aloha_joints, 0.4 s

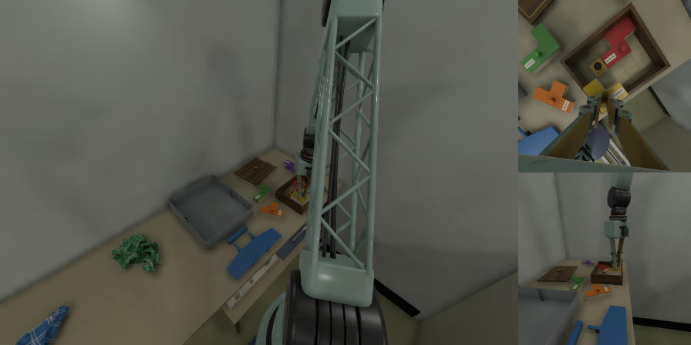R joints 55 45 121 1 13 -12, 403 -531 893, 0 0 -100, -69 -72 0, 14. Torso joints 223. Base. Camera 40 150 1662, 54 -54 -65, -70 -71 0
[0.959, 0.787, 2.116, 0.009, 0.233, -0.204, 0.08, 0.223, 0.000, 0.000, 0.000]

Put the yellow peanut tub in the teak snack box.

[0.959, 0.802, 2.115, 0.010, 0.219, -0.205, 0.01, 0.223, 0.000, 0.000, 0.000]
